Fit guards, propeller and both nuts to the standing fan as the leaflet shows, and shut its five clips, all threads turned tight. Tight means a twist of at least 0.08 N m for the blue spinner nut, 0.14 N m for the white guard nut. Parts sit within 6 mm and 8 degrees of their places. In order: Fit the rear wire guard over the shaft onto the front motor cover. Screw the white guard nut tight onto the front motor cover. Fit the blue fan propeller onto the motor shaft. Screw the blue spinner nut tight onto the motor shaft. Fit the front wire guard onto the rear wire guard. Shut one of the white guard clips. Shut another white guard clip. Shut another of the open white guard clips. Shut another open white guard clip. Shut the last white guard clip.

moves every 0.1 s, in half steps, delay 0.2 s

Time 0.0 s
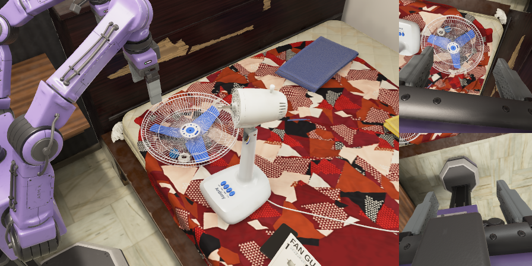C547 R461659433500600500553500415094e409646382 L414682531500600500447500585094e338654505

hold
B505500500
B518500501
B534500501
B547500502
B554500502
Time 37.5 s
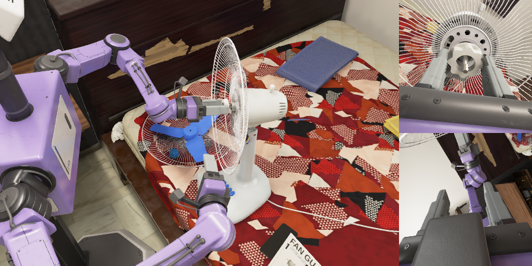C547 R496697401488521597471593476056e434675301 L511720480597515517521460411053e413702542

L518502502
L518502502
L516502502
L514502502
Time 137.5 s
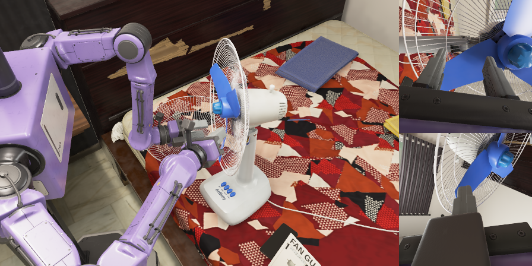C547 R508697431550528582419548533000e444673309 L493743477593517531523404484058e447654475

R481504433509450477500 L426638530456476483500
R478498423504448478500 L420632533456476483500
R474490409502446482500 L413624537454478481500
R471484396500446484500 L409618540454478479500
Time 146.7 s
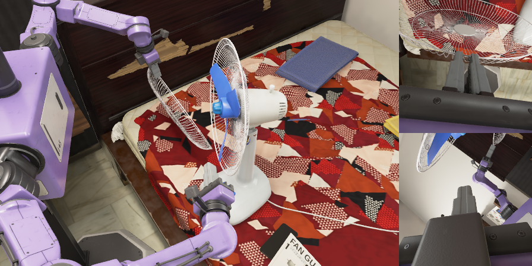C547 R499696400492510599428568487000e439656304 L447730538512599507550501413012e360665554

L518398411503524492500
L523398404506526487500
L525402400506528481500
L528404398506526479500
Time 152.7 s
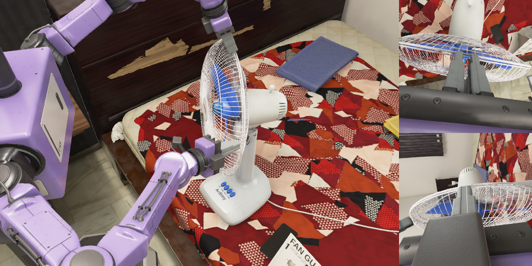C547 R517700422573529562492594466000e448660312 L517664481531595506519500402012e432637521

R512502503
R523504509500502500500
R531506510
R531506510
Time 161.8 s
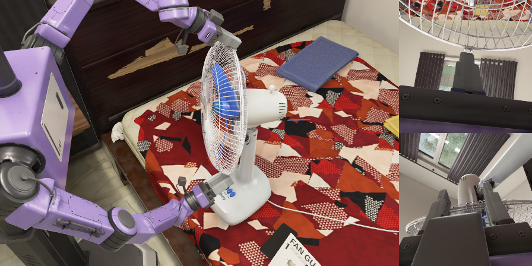C547 R512768443585473546477560577056e436721368 L520660482577562513482502598000e415626531

R406524455e473518439 L460492552463500472500
R420520463 L471506557457500469500
R447512474 L479516560455500469500
L483522559455500471500
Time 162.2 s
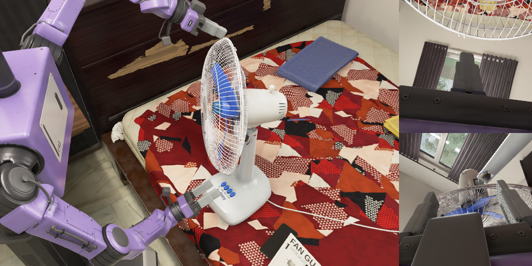C547 R498772435585474546477560577094e433724358 L510654486583555506483515597000e404630541

R489502493 L483526560453500471500
L483530562453500473500
L482534566453502473500
L480538568453502475500
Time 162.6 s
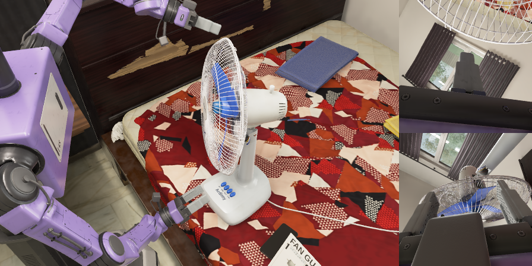C547 R492774432585474546477560577094e431725354 L507657495591541494488540591000e393644551

L480544570450502476500
L478550572450502478500
L476556574448504480500
L473564579448506482500
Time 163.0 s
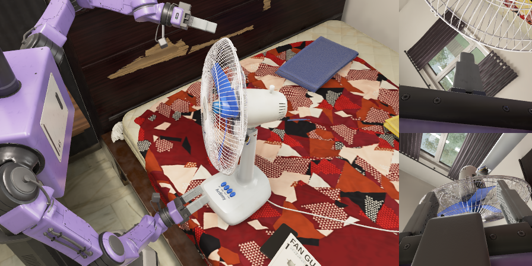C547 R491774432585474546477560577094e431725354 L505661504595527486495560580000e380656555

L466576585447508488500
L462590586448510494500
L456604584451510507500
L455614579454510517500
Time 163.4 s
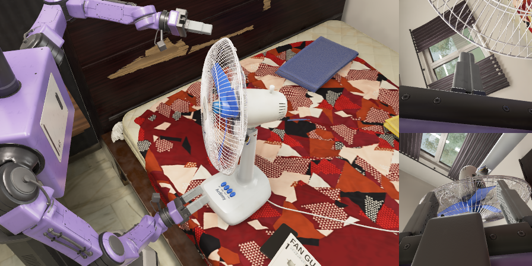C547 R491774432585473546477560577094e431725354 L501671517597510478504582557000e368665555

L460618570464508532500e472482497
L471612557473506541500
L495596542481504542500
L519576528488502537500
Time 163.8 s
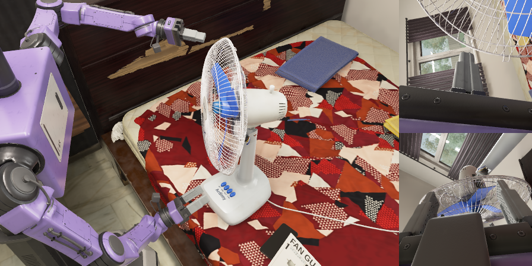C547 R491774432585473546477560577094e431725354 L494687530595509471502594535000e360668553

L524548515491500523500
R500500500
hold
hold
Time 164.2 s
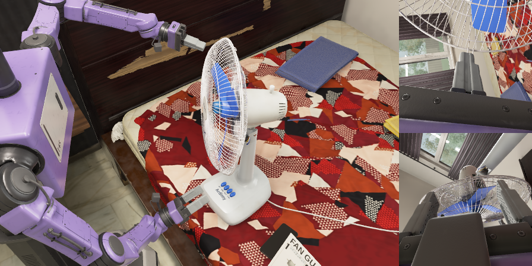C547 R491774432585473546477560577094e431725354 L495700536591525468484595528000e364664554

hold
hold
hold
hold
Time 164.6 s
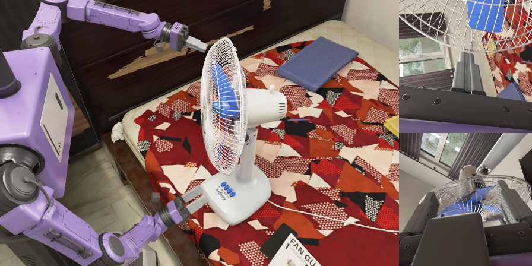C547 R491774432585473546477560577094e431725354 L496701536591526468482595527000e365664555

hold
L502498500
hold
L502500500
hold
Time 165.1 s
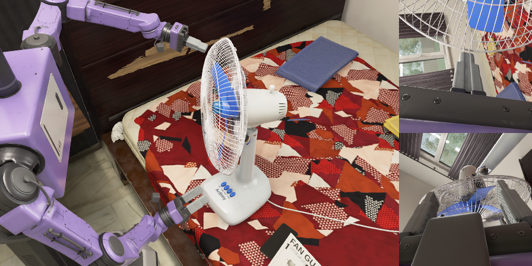C547 R491774432585473546477560577094e431725354 L496701536591526468482595526000e365664555

hold
hold
L514502502500502502500
L526504505
L536506506500504502500
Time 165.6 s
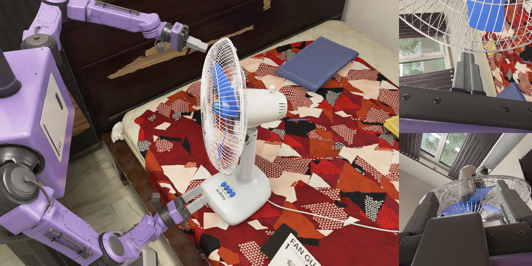C547 R491774432585473546477560577094e431725354 L496701536591526468482595527000e365664555

L539506508
L536506506
L532506504
L526504503
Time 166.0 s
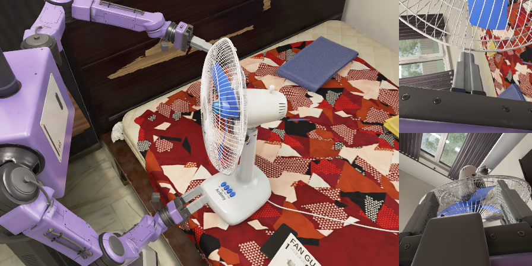C547 R491774432585473546477560577094e431725354 L500702537590527466481595527000e370665555

L522504500
L521504496
L519506494
L517506492
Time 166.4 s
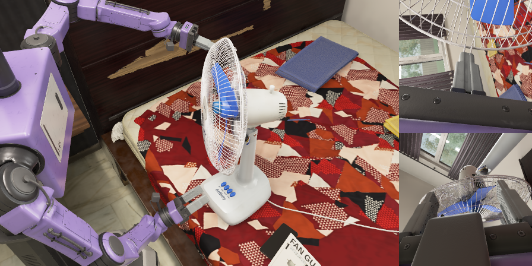C547 R491774432585473546477560577094e431725354 L504703538590527466481595527000e374665555

L513504491
L509502493
hold
hold
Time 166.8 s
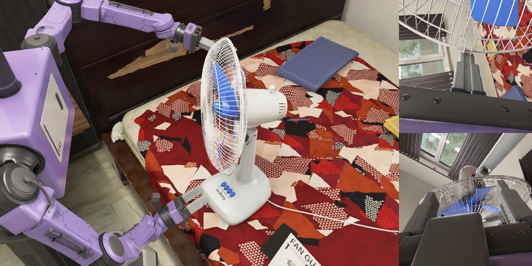C547 R491774432585473546477560577094e431725354 L507704537590527466481595527000e377666555

hold
L489496505
L472490515
L447484528500502500500
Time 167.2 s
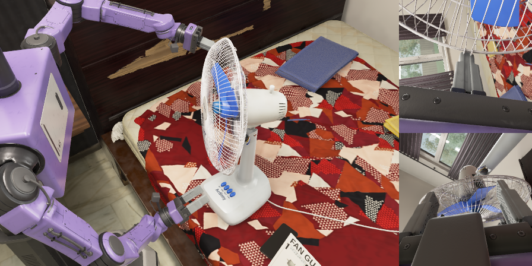C547 R491774432585473546477560577094e431725354 L508704537590527466481595527000e378666555

L426482534496502500500
L420498527484504498500
L426516516470504497500
L442538499458504495500
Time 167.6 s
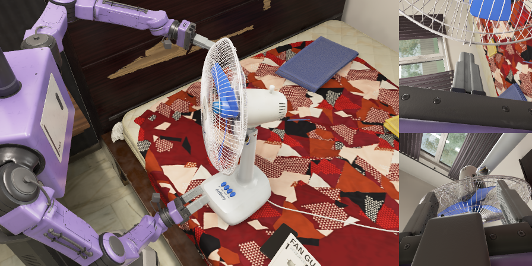C547 R491774432585473546477560577094e431725354 L500702540590527465482595526000e372665555

L455554489452504495500
L464568480450502494500
L471576475448502494500
L473582469448500496500
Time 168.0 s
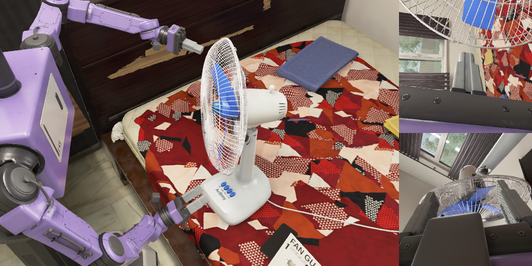C547 R491774432585473546477560577094e431725354 L491708540589517458484598506000e365665555

L476588465448498498500
L478594461448496500500
L481598458450492500500
L483604452450490500500
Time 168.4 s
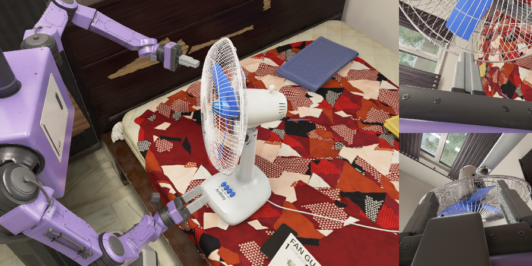C547 R491774432585473546477560577094e431725354 L487720535589504455486597480000e370667555

L486608450450488500500
L488612446450486500500e589576476
L490614443450486498500
L495616439450482498500
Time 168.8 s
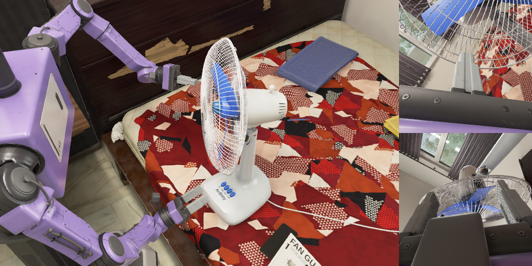C547 R491774432585473546477560577094e431725354 L484736528591492459487588454000e382672554

L499618437452480497500
L511616439454478497500
L522610444456478495500
L535590458462480494500
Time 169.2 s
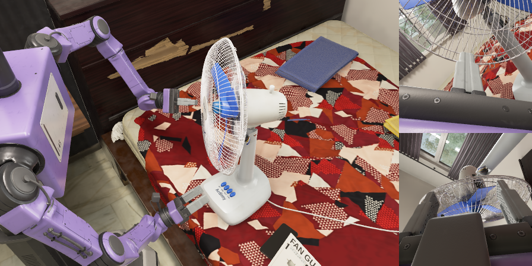C547 R491774432585474546477560577094e431725354 L484752520593482469492575434000e395687548

L543566473473484493500
L538538486
L523518495492494497500
hold
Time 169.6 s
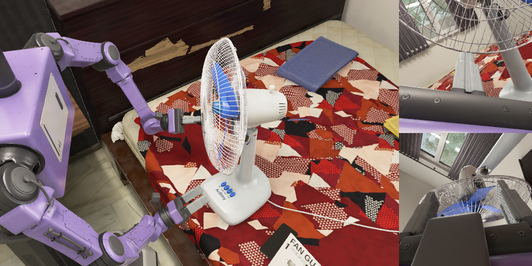C547 R491774432585474546477560577094e431725354 L488767513595474483502560420000e402705535

hold
L502500500
hold
L504500500
L514500502
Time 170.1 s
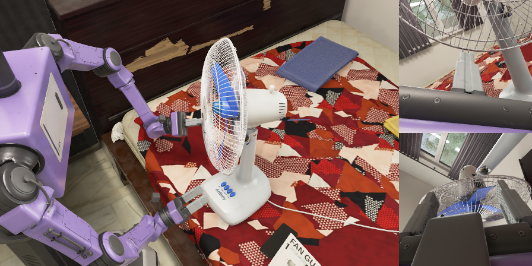C547 R491774432585473546477560577094e431725354 L491769512595472486505557418000e404709531

L526502505
L532504506
L534504504
L532504504
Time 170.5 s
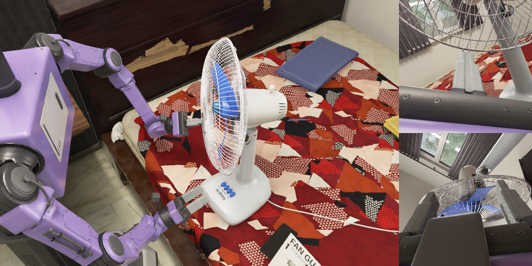C547 R491774432585473546477560577094e431725354 L493769512595472486505557418000e405709531

L528502503
L524502503
L522500500
L522496498
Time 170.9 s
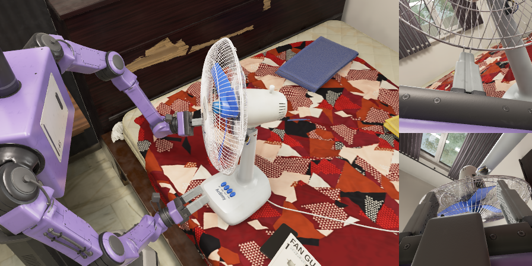C547 R491774432585473546477560577094e431725354 L497770513595472486504557418000e407710527

L520494498
L516494498
L512494497
L508496497
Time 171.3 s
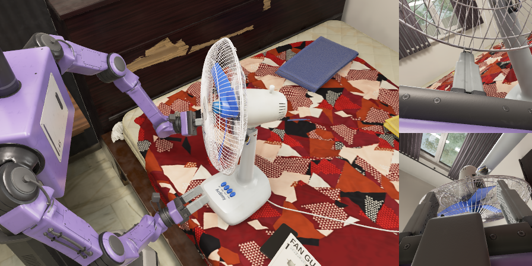C547 R491774432585473546477560577094e431725354 L501770513595472486505557418000e409711526

hold
hold
hold
L488506503498500500540
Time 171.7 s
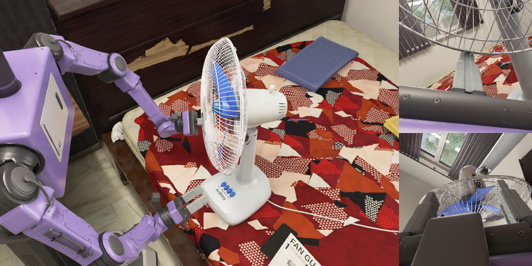C547 R491774432585473546477560577094e431725354 L502769513595472486505557418000e409711525

L471514507500500500540
L444522512500500498540
L422528515500500498540
L403532519500500500538
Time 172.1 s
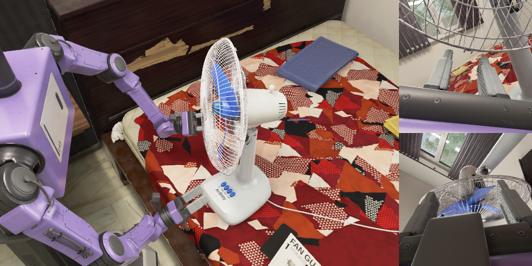C547 R491774432585473546477560577094e431725354 L501770513595472486505557418040e409711525

L393534518
L399530517
L414524512
L443516510
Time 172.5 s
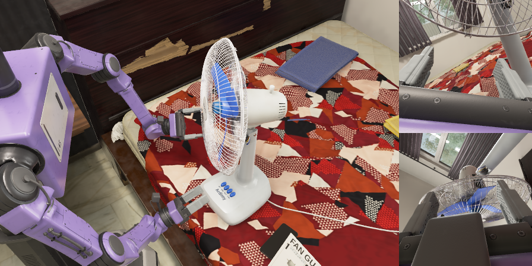C547 R491774432585473546477560577094e431725354 L486775516595472486505557418094e402713528

hold
hold
hold
L498500500
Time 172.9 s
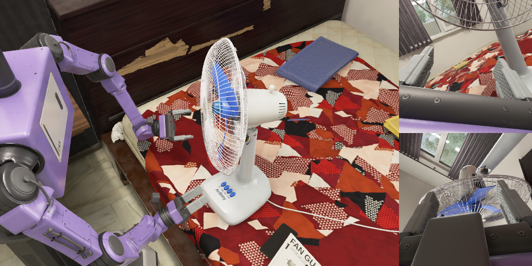C547 R491774432585473546477560577094e431725354 L477777517595472486505557418094e397714530

hold
hold
hold
hold
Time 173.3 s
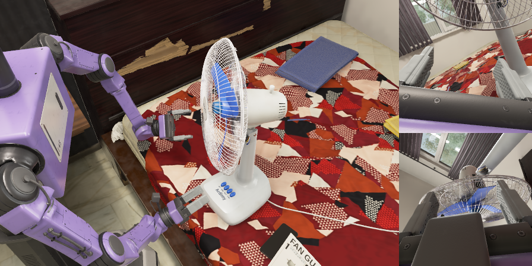C547 R491774432585473546477560577094e431725354 L477777517595472486505557418094e397714530

hold
hold
hold
hold
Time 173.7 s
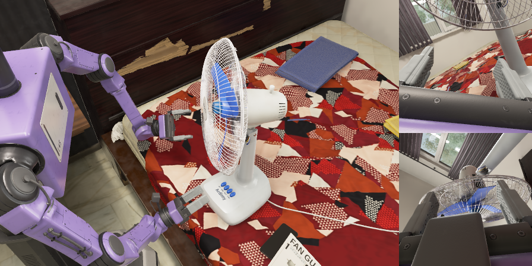C547 R491774432585473546477560577094e431725354 L477777517595472486505557418094e397714530

done
